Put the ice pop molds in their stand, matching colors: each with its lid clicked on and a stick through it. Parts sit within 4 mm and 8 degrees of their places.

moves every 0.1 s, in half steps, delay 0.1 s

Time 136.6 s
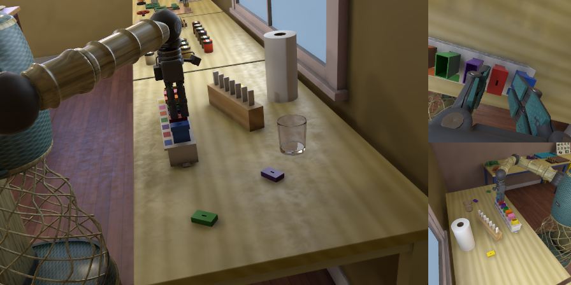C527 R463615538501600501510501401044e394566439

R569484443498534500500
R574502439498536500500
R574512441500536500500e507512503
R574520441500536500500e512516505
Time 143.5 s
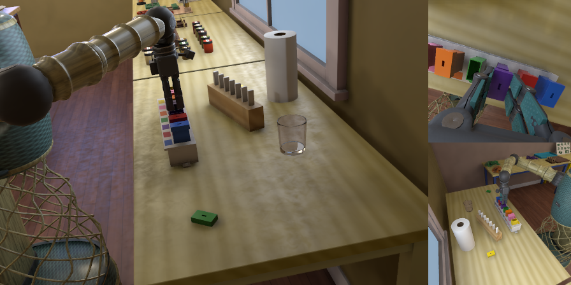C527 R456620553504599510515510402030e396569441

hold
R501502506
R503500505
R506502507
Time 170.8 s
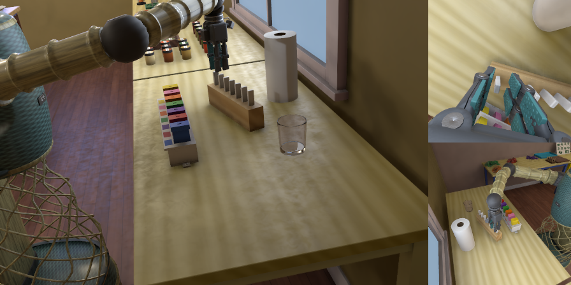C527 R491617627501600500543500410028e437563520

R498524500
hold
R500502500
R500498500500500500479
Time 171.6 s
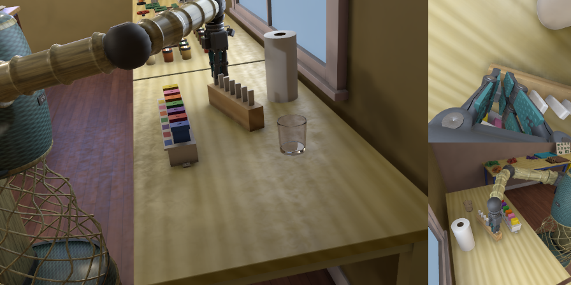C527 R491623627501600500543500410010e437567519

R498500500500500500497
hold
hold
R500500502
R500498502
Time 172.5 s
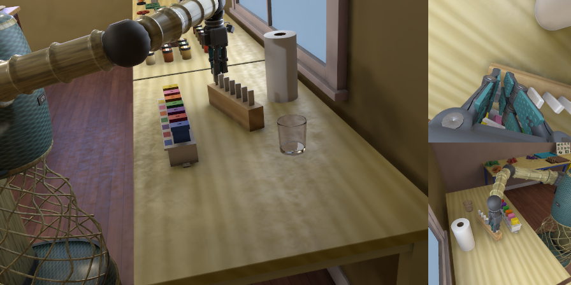C527 R491616627501600500543500410009e437563519

R500420500
R496418499
R482416492500504500500
R463420484500508500500
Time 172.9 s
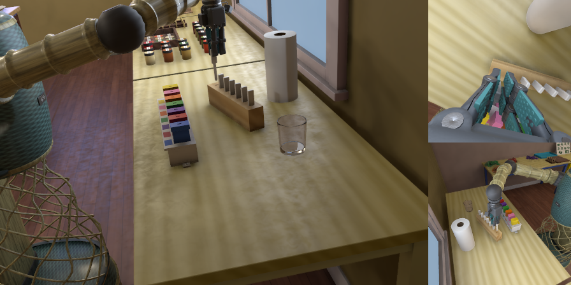C527 R490600627501600500542500409009e435556520

R442436473500512500500
R424454467500516500500
R415474461500518502500
R410486460500518502500
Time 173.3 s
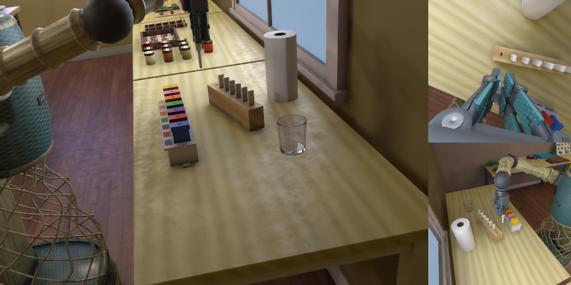C527 R473587619501600501531500405009e430546508

R410500458500518502500
R412512459500518502500e481500439
R426526466499514502500
R447536476499510502500
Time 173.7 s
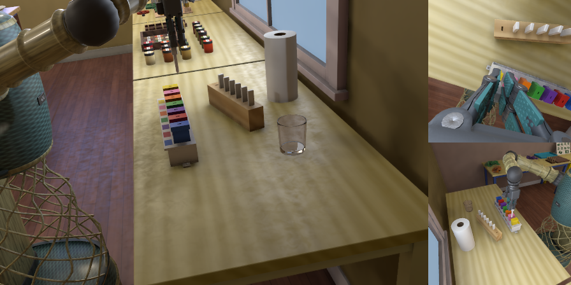C527 R455589610502600501519500402009e425545495

R471532488500506502500
R489524496
R498512500
hold
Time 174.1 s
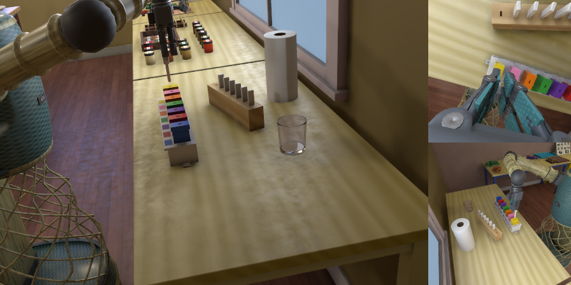C527 R451594609501600501516501401009e425547492

hold
hold
R500508500
R500516500
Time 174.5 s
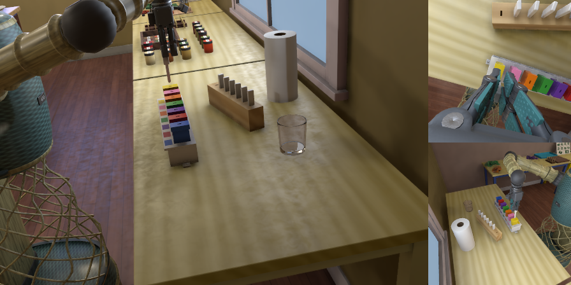C527 R451595609501600501516501401009e425547492

R499514502
R499510502
R500510500
R500510500
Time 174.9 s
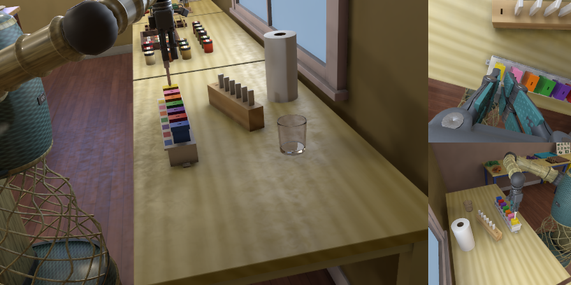C527 R451598609501600501516501401009e425549492

R500506500
hold
hold
R498522500
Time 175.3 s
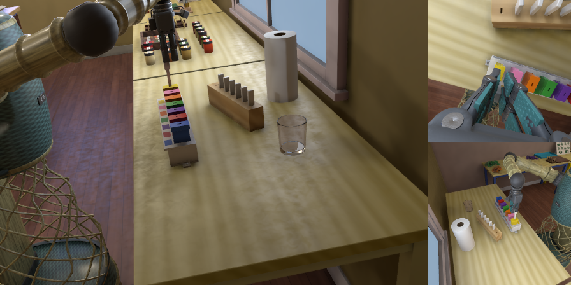C527 R451599609501600501516501401009e425549492

R500546500
R500558500
R500558502
R499544502
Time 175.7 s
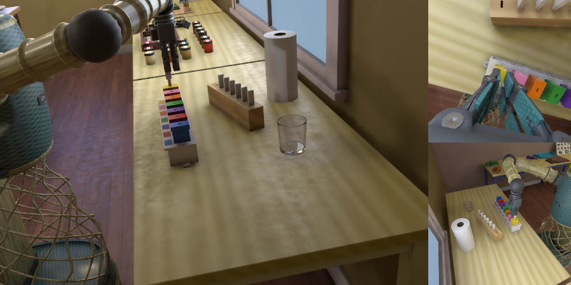C527 R451609609501600501517501401009e427553491

R498526500
hold
R500502500
hold
hold
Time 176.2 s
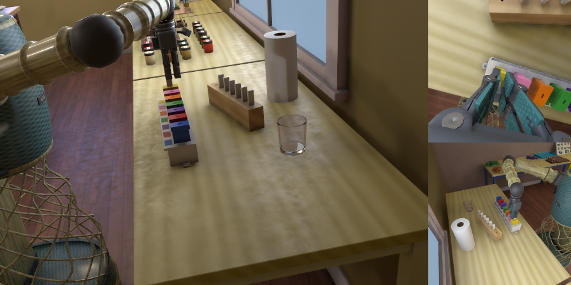C527 R451614609501600501516501401009e427555491

R500500500500498500519
Re502508501
hold
hold
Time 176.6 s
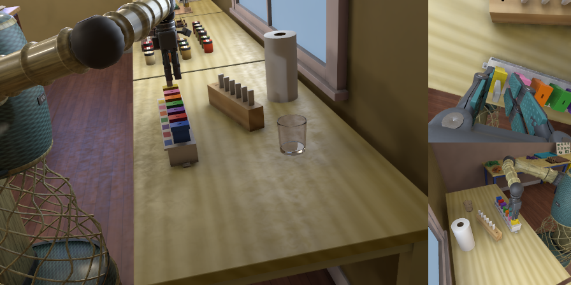C527 R451614609501600501517500402029e428556491

hold
hold
hold
hold
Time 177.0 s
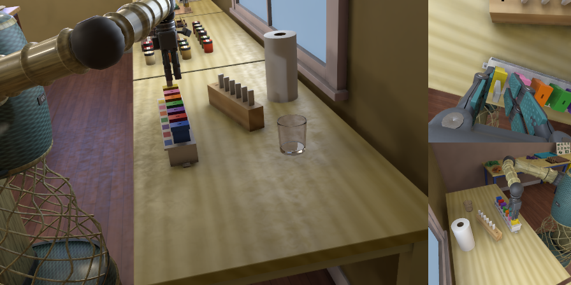C527 R451614609501600501517501402029e428556491

hold
R498498500
R500486502
R507470503
R530456507498496500500
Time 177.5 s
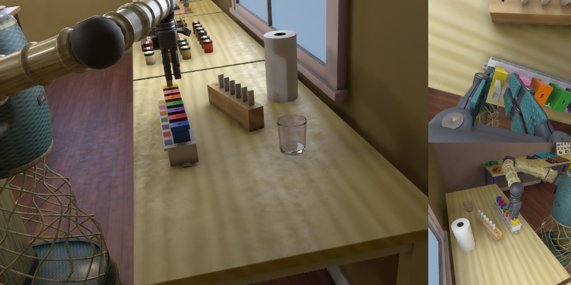C527 R452612609501600501517501402029e427555491

R559450513498490500500
R580458516500486500500
R592470517500484500500
R597484518500482498500
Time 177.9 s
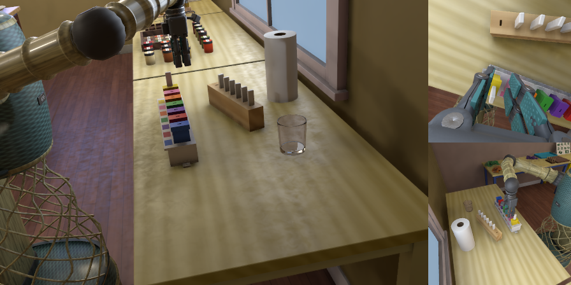C527 R463603611500600500524500403029e428552496

R598496522500482498500
R597510520500484498500e521524555
R590526518500484498500
R567546513500488498500
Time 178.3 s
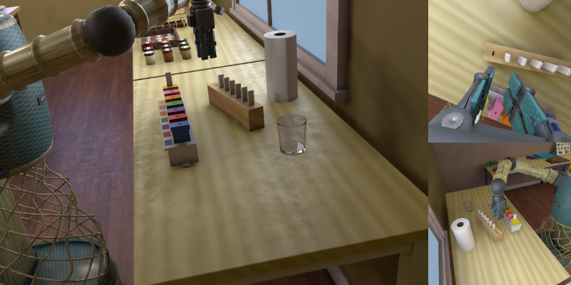C527 R487602616500600500538500407029e434557511

R543554508500492498500
R520542506
R507526503
R500510500
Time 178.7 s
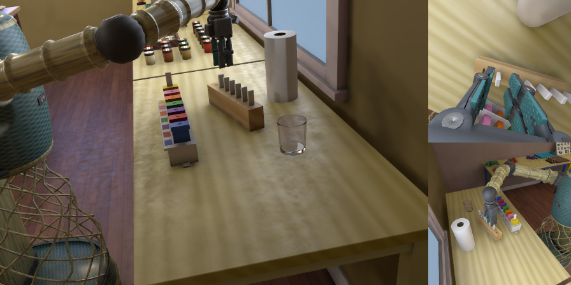C527 R495611618500600500542500409029e435561514

hold
hold
hold
R500510500
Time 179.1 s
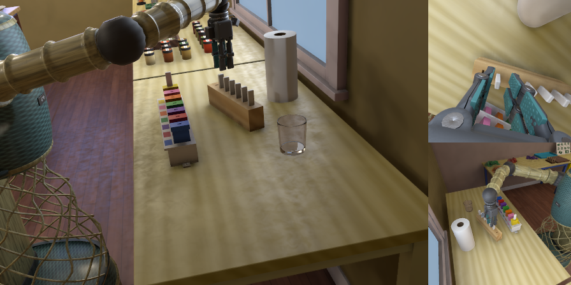C527 R495612618500600500542500409029e435562514

R498522499502500500500
R498534499
R500540498
R500536500
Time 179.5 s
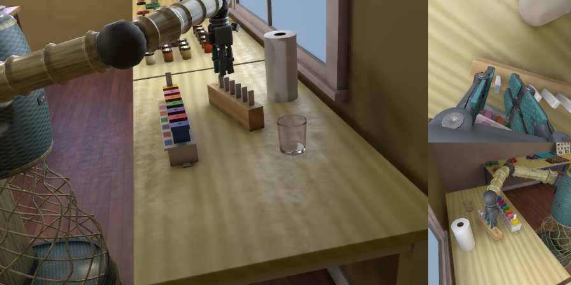C527 R495619617500600501542500409029e436565512

R500524502
R500510500
hold
R500500500500500500479
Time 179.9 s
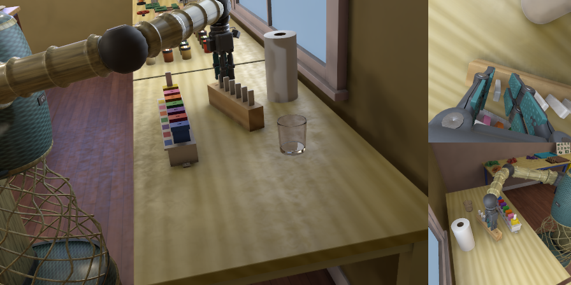C527 R495622617501600501542500409029e436567512

hold
hold
hold
hold
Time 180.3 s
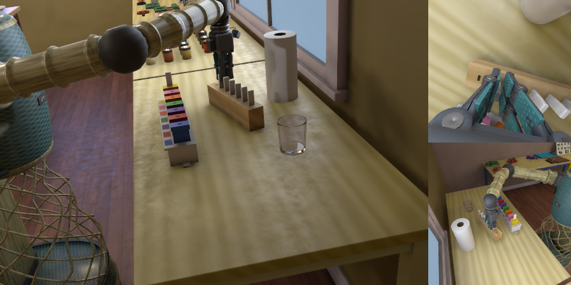C527 R495623617501600501542500409010e436567512

R498498500500500500497
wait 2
R500500500
R500498500
R500486500
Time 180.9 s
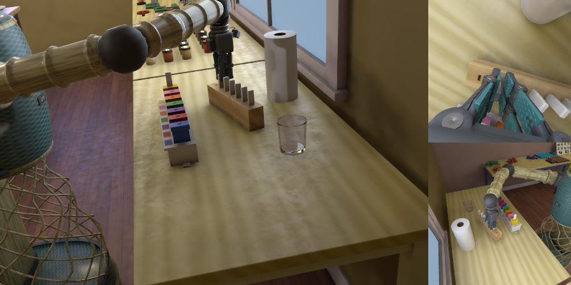C527 R495622617501600501542500409009e436567512

R500468500
R500446502
R500428502
R498420500
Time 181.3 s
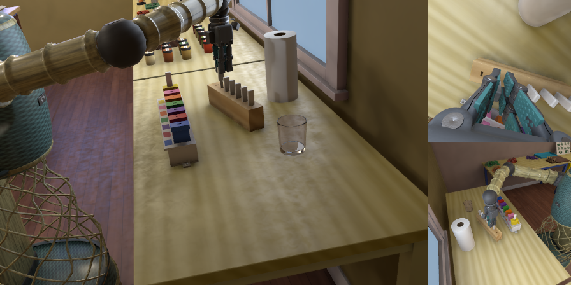C527 R495611617501600501542501409009e435561513

R493420497
R474428488500506500500
R451436475500510500500
R431450461500514500500e480476441
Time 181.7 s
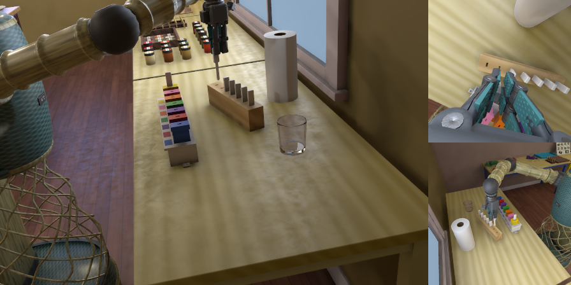C527 R491597616501600501540501408009e433554512

R420464455500516502500
R415478454499516502500
R413486455499516502500
R411492455500516502500
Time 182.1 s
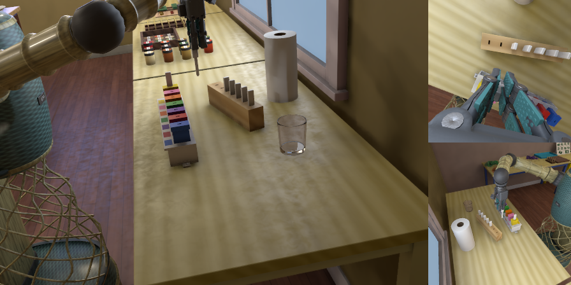C527 R471589605501600501527500404009e426548494

R413500455500516502500
R427514460500514502500
R444526470499510502500
R468528485499506502500
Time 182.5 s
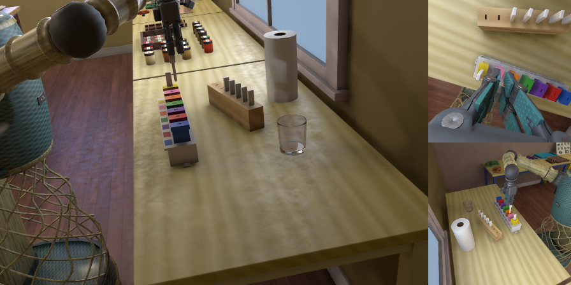C527 R455592596501600501517501402009e420547481

R489522496
hold
hold
hold
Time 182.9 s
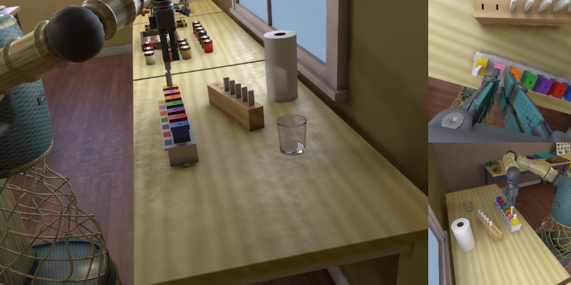C527 R454594595501600501516501401009e420548480

hold
R500508502
R500516502
R499516502
R498510500
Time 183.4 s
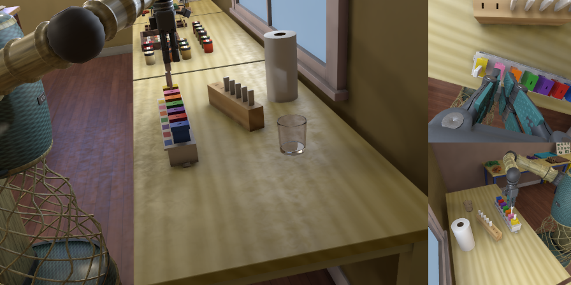C527 R454596596500600501516501401009e420549480

R500510500
R500512500
hold
hold
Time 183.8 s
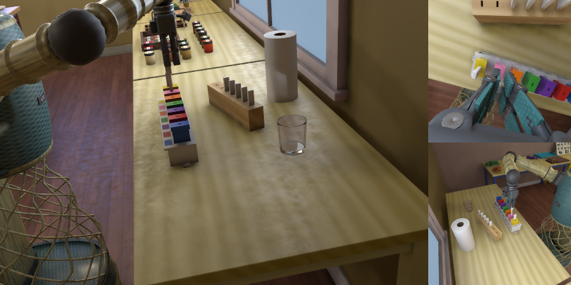C527 R454599596500600501516501401009e421550480

hold
R500522500e506520501
R500544500e508528498
R500560500
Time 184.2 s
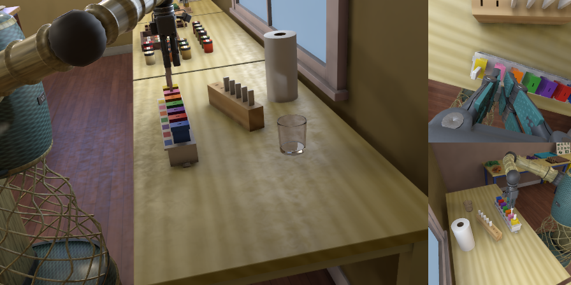C527 R454601596501600501516500401009e421552480

R499558502
R499544502
R500524500
R500510500
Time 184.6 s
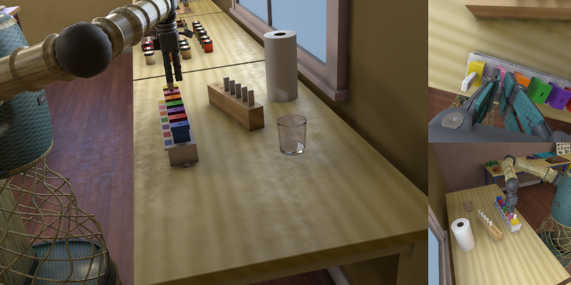C527 R454613596500600501516500401009e423558479

R498504500
hold
hold
R498504500500500500519
hold
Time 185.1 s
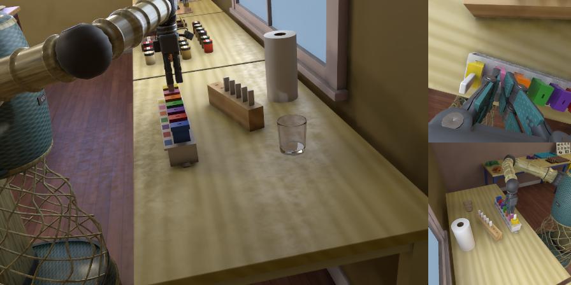C527 R454613596501600501516501401009e423558479

hold
hold
hold
hold
hold
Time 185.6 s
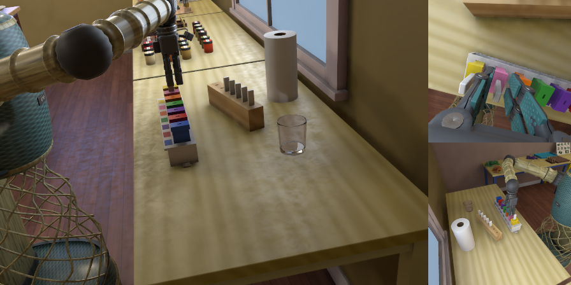C527 R453614596501600501516501401029e423558479

R502484500
R507466503
R525448509500496500500
R549440515498490500500
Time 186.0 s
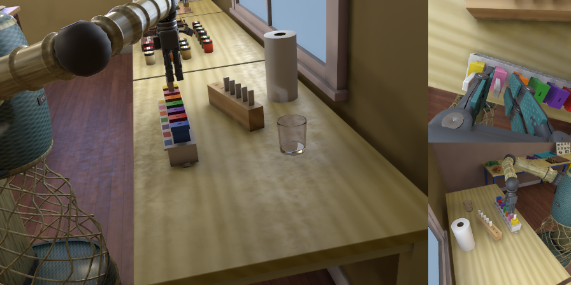C527 R455609596501600501517501401029e422556480

R575452523500486500500
R593474527500484500500e525506552
R599494528500484500500
R601508528500484500500
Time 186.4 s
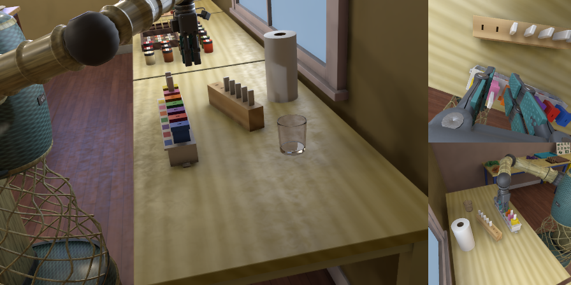C527 R475600601499600501529501404029e427554492

R599520528500484498500
R593528527500484498500
R579540522501486498500
R561546516501490496500
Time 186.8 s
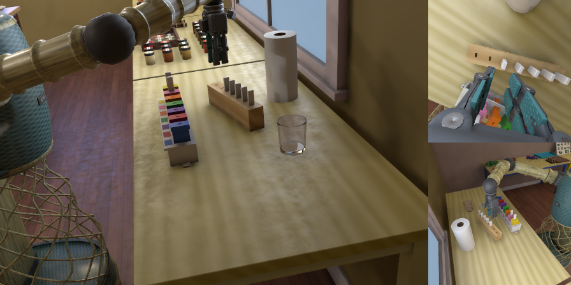C527 R493605607499600500539501408029e432557502

R533536509
R511524504500498498500
R502512500
hold
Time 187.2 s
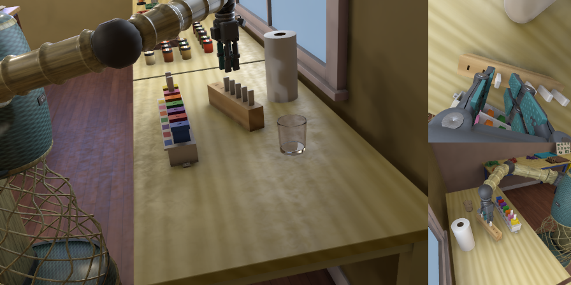C527 R499612608500600501542501409029e434562508

hold
hold
R498512500
R498524500
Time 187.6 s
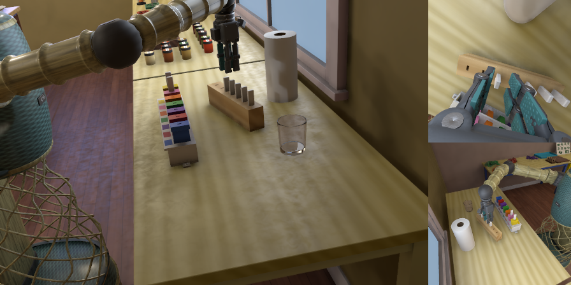C527 R499612608500600501542501409029e434562507

R498538500
R498542500
R498536500
R500522500
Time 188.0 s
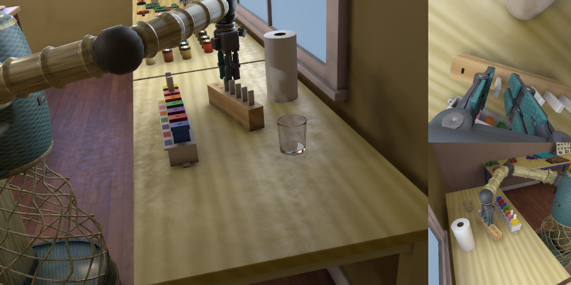C527 R499621608500600501542501409029e435566506

R500510500
hold
R500500500502500500479
hold
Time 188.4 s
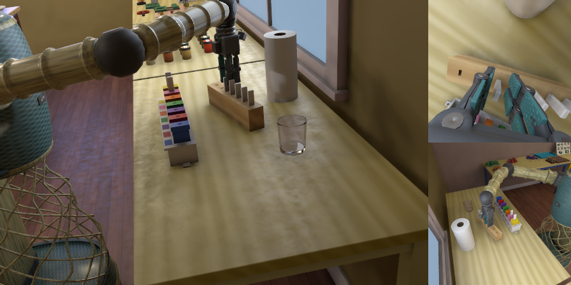C527 R499622608500600501542501409028e435567506

R498500500500500500500
hold
hold
hold
